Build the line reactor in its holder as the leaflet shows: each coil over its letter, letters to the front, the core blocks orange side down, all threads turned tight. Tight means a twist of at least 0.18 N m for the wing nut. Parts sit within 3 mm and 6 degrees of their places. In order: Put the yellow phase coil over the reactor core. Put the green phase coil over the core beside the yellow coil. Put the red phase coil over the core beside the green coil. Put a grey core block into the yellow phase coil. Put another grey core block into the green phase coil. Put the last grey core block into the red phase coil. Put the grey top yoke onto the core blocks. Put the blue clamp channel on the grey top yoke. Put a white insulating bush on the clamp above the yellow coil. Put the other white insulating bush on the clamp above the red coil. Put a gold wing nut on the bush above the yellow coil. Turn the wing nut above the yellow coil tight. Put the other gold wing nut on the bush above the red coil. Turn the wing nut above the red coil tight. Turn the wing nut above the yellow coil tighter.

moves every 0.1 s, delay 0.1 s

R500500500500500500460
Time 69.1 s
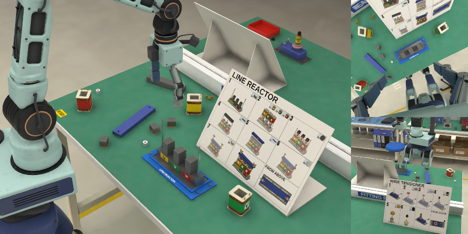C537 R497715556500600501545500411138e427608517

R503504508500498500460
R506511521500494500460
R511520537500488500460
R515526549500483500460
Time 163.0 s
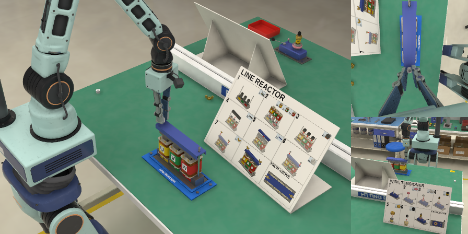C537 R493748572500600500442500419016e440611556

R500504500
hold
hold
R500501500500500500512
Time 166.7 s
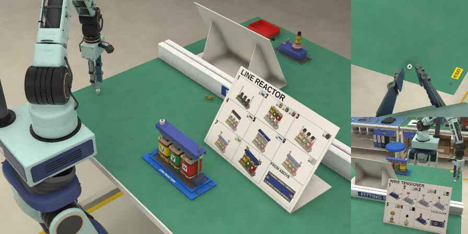C537 R426777669500600500471500404036e419642611

hold
R500511500500498500500
R500521500500497500500
R501521500500498500500
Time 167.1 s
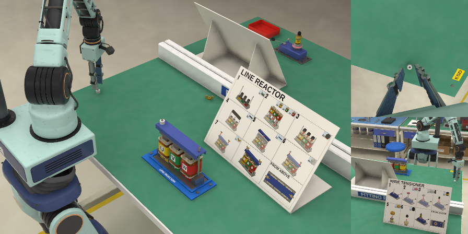C537 R426780669500600500473500404036e419644611

R501515500
R500508500
hold
hold
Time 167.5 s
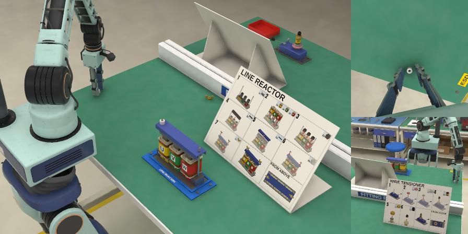C537 R426786669500600500474500403036e419648614

R500499500500500500470
hold
hold
hold
hold
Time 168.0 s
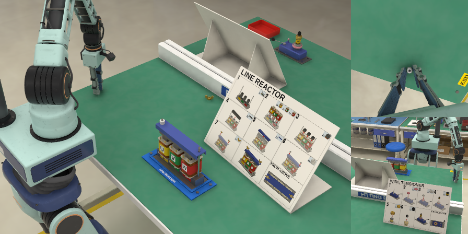C537 R426786669500600500474500403016e419648614

hold
hold
hold
R501487500
R503473497
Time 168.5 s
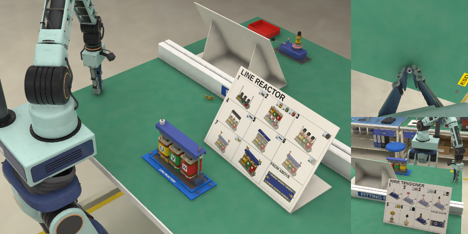C537 R426785669500600500474500403016e419648614

R511463484
R522460470
R531465458
R535475452499501501500
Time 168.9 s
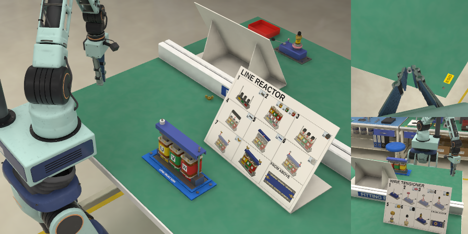C537 R435768658500600501474501403016e423631600

R537480450e521473465
R538480448499501500500e519475464
R537481449499501500500e514478464
R537481449498502500500e511481463
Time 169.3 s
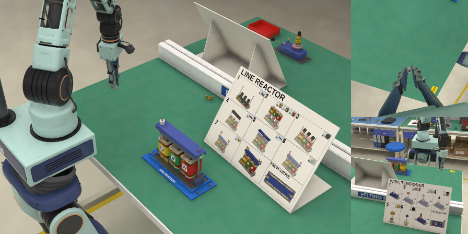C537 R449760638499600502473502404016e430622588

R539480448
R539480448499501500500
R538481449499502500500
R537481449
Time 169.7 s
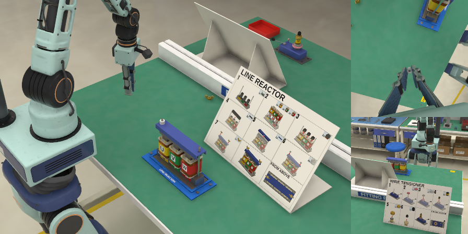C537 R465751616499600502470501404016e434614571

R538480449499501499500
R538480449499501499500
R538480449498502500500
R538481450498502500500
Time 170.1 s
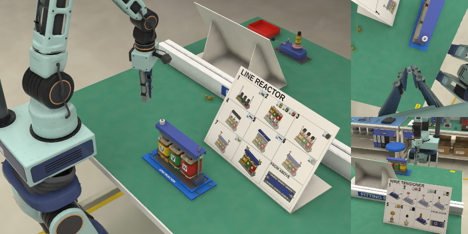C537 R483741590499600501468501405016e433609554

R539481449
R539480449499501499500
R538480449499502499500
R538481449
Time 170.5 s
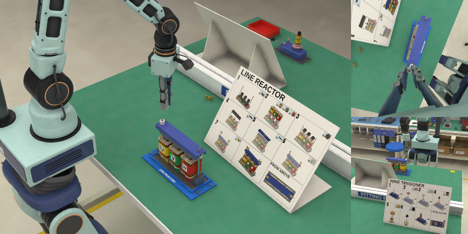C537 R498733571500600501466501406016e433608549

R539481449499501500500
R538484450499501500500
R537496451
R532512456499501500500
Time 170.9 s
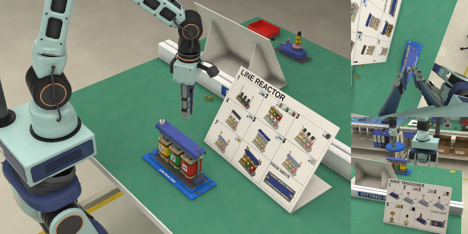C537 R514726548500600501465501406016e439610546

R521528472
R509537489
R502533498
R500523500
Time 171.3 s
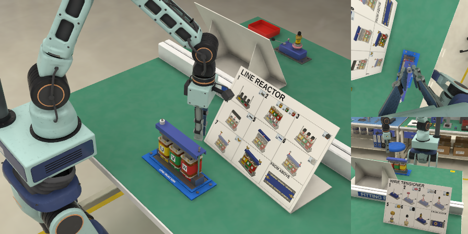C537 R522740537499600500464500407016e455616548

R500511501
R500503501
hold
hold
hold
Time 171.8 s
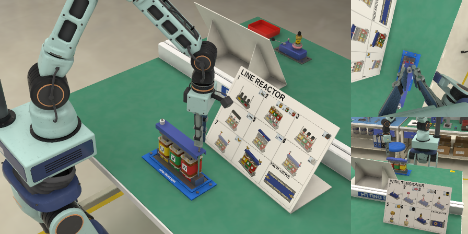C537 R522743537500600500464500407016e456616548

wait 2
R500502500
R499504500
R499505500500500499500
R500506500
R500506500
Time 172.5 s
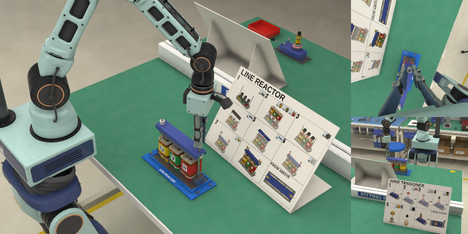C537 R522744537500600500464500407016e456617548

R500505500
R501505500
R501505500
R500506500
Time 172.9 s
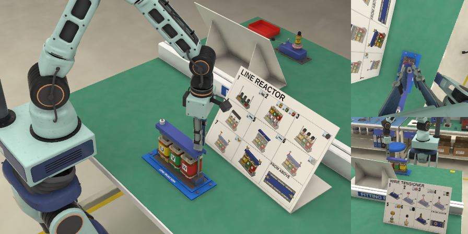C537 R522747538501600500464500407016e458617548

R499506500
R500506500
R500505500
R500504500
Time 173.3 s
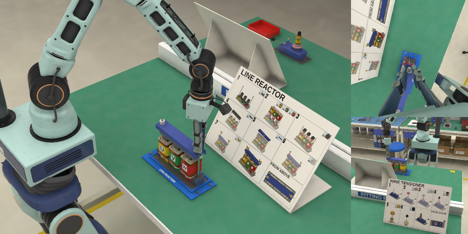C537 R522749538501600500464500407016e460618548

hold
hold
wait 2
R500501500500500500512
hold
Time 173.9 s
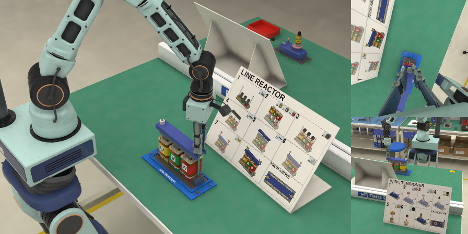C537 R522750538501600500464500407016e460619548

hold
hold
hold
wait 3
R500484500500500500506
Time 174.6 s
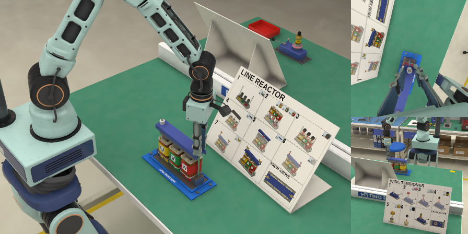C537 R522750538501600500464500407028e460619548

R500469504
R499463522500502500500
R498467542500503501500
R498480557500504501500
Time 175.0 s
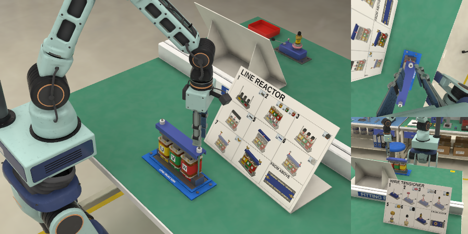C537 R522738544501600500462501407034e451614550

R498494565500506500500
R499502567500507500500
R503503569501507500500
R509503566501507500500
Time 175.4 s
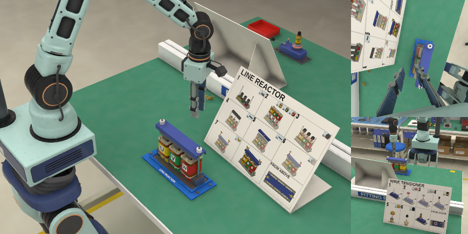C537 R521734568501600500455500410034e449615557

R515503565501507500500
R522503563501507500500
R528503560501507500500
R534503557501507500500
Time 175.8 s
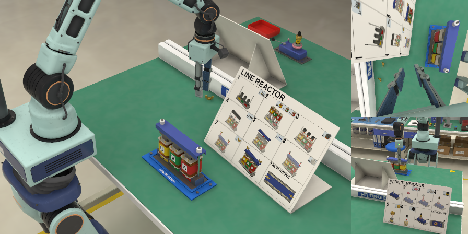C537 R528735597500600500446500416034e456623571

R537505554501507500500
R537515550501506499500
R534529545501505499500
R525546532501504499500
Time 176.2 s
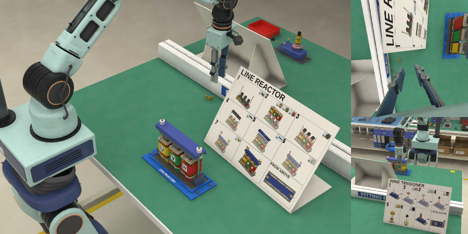C537 R543738621499600500437499422034e469641585

R516558519
R508560508
R504554501
R502542498
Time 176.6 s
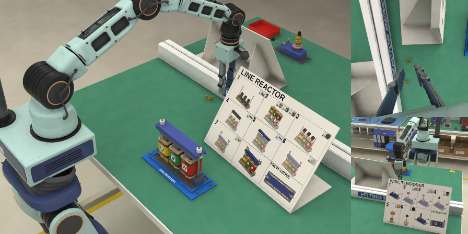C537 R550761632499600500435499424034e479661592

R501530499501501499500
R500516500
hold
hold
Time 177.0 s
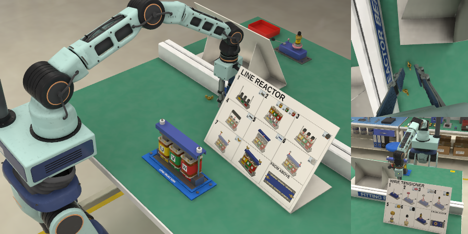C537 R551775631499600501434500425034e481668593

hold
hold
hold
hold
R501514499
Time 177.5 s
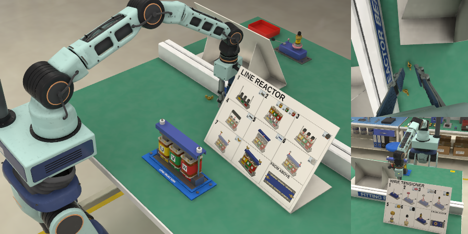C537 R551775631500600501434501425034e481668593

R501527499
R500528500
R500520500
R500510500
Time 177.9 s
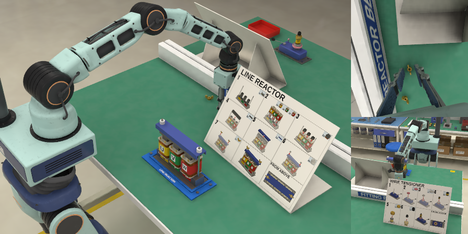C537 R551785631499600501434500425034e482673594

R501503500
hold
R500500500500500500466
hold
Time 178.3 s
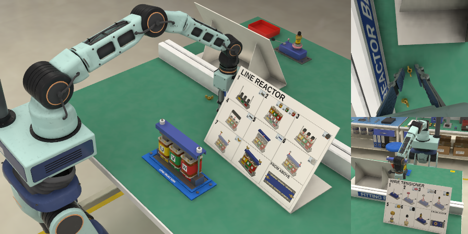C537 R551786631500600501434501425034e483675594

hold
hold
hold
hold
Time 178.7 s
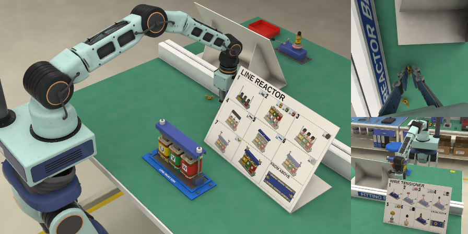C537 R551786631500600501434500425014e483675594

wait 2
R500487500
R500472500
R500455500
R498444498499499500500
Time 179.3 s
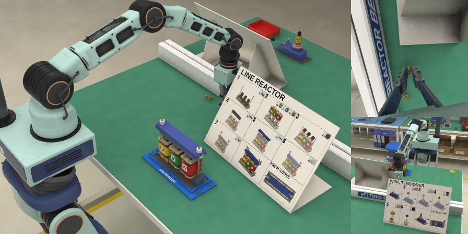C537 R551778631500600501434501425014e482671594

R495438495499495500500
R489438490500490501500
R480446479500484501500
R470458469499478501500
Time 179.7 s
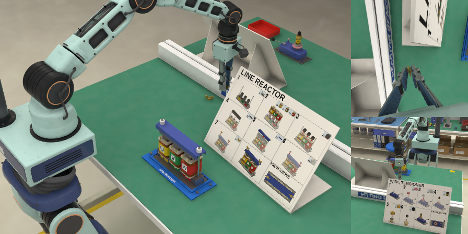C537 R546749626501600501446502416014e473647587

R462474461499474501500
R457488456499472501500
R454495453499471501500
R454496453499471501500
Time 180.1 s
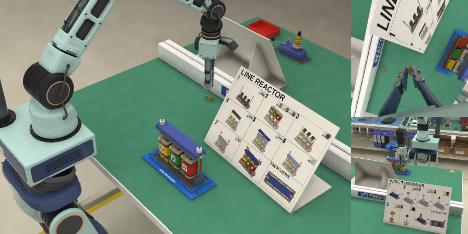C537 R528742608501600501484501401014e460626573

R454497453499471502500
R455497454499472502500
R455496454499475501500
R456497455499478501500
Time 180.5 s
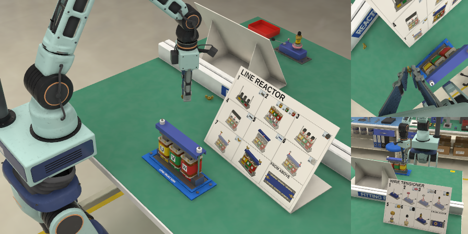C537 R508740588501600501525501403014e446614558

R461499460499485501500
R469503468499491501500
R480508479
R491511490
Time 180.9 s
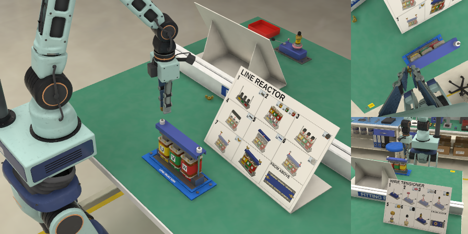C537 R494741574501600501541501409014e437610550

R497508497
R499503499500500501500
hold
hold
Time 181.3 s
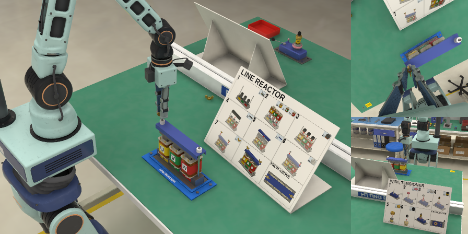C537 R493743573499600501541501409014e438610550

hold
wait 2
R501502500
R501504500
R500505500
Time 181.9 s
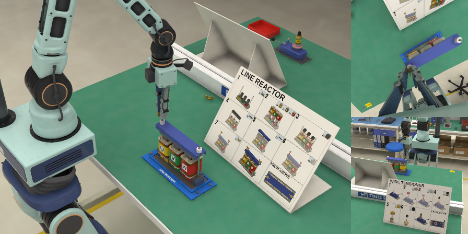C537 R493744573499600501541501409014e438610550

R499505500
R500505500
R500505500
R500503500
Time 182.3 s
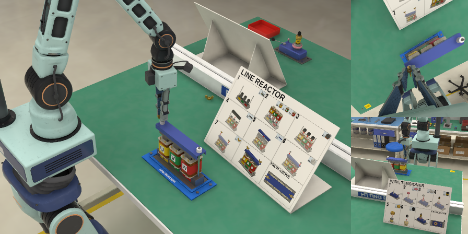C537 R493746573499600500541501409014e440610551

hold
hold
R500501500500522500500
R500501500500544500500
R500501500500553500500
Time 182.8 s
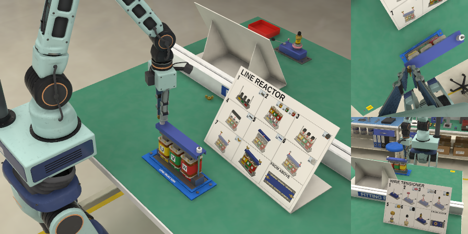C537 R493746573499600501520501402014e440611552

R500501500500553500500
R500501500500553500500
R500501500500553500500
R500501500500553500500
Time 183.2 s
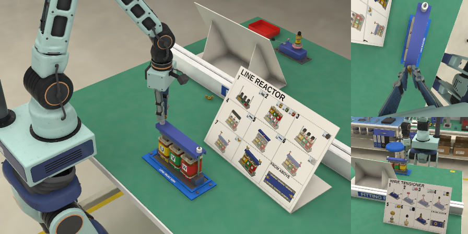C537 R493746573500600501452501412014e439611554

R500501500500553500500
R500501500500554500500
R500501500500553500500
R500501500500553500500
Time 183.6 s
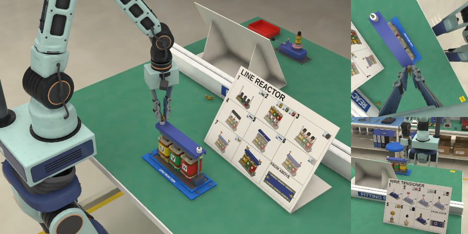C537 R493747573500600501401501483014e437611557

R500501500500553500500
R501501500500553500500
R501501500500549500500
R501501500500531500500
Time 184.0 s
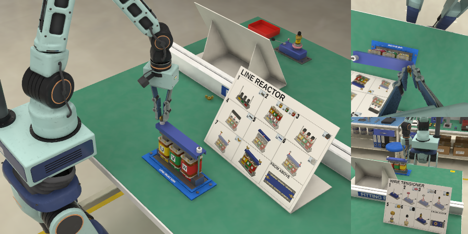C537 R493747573501600501418500558014e436611560

R501501500500511500500
hold
hold
R500500500
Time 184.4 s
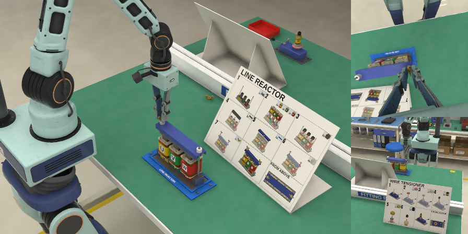C537 R493747573501600501430500571014e435611560

hold
hold
hold
R500500500500500500510
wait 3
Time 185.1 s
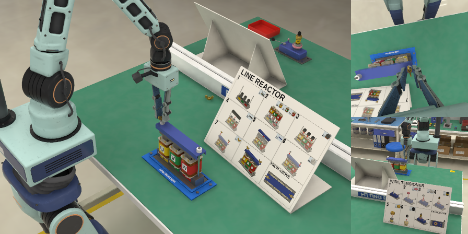C537 R493747573501600501430500571024e435611560

hold
hold
R501492500
R502485499499500501476
R505487495
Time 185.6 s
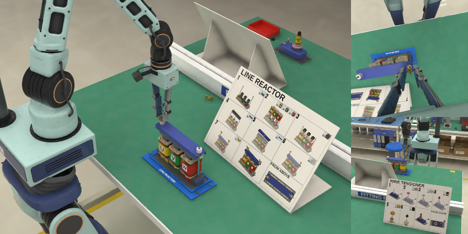C537 R493743572500600500430500571022e434610558

R509495491
R510501490
R508505492
R503508495
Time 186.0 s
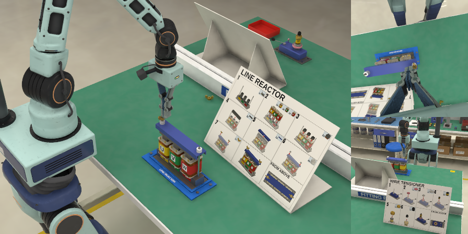C537 R497743569500600500430500571000e436611559

R498509496
R488506496500495500500
R481502498501490500500
R479500505500489500500
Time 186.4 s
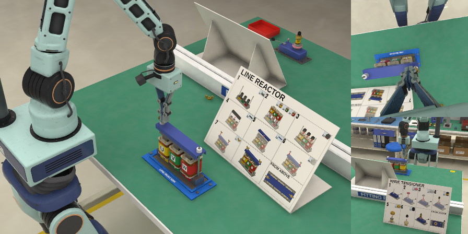C537 R494745567499600500426499568000e436611559

R482500512500489500500
R488501520500488500500
R499500522500488500500
R510500520500489500500
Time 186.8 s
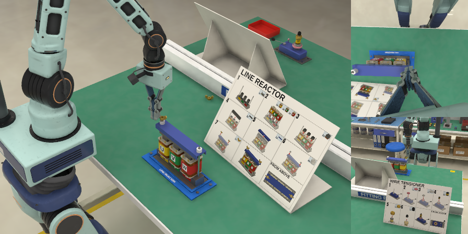C537 R488746573500600500416500554000e432610556

R518500516501489500500
R522500505501488500500
R523500495500488500500
R521501486500489499500
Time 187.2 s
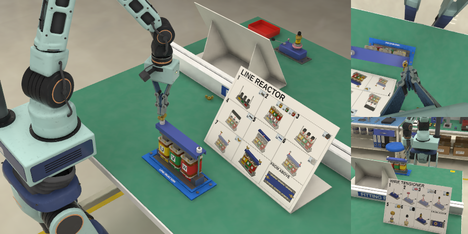C537 R494745578499600500408499538000e436612561

R511501479500489500500
R498500477500488499500
R489500479500489499500
R482500487500489500500
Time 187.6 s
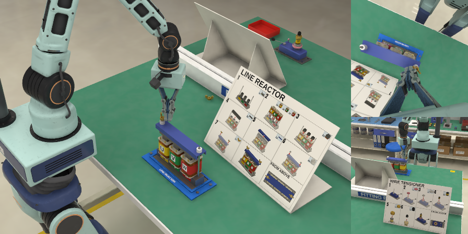C537 R497746568500600501402500520000e438611557

R479500496500488500500
R478500506499488500500
R482500515499489500500
R492500521500489501500
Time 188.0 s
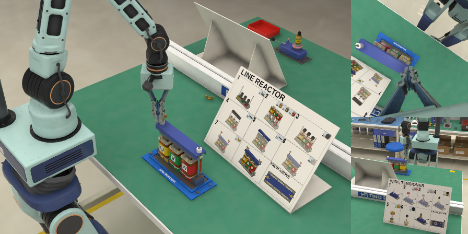C537 R489746569501600500400501504000e434609554

R501500523500488501500
R512500520501488500500
R519501513501489500500
R524501503501489500500
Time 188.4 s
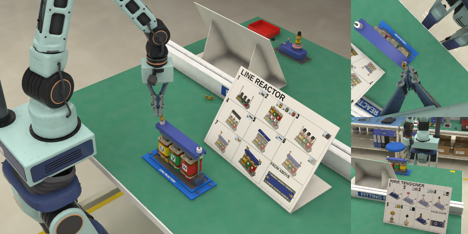C537 R491746577499600500401499485000e436611558

R527501497501488499500
R516501485500488499500
R507500478500489499500
R497500476500489500500
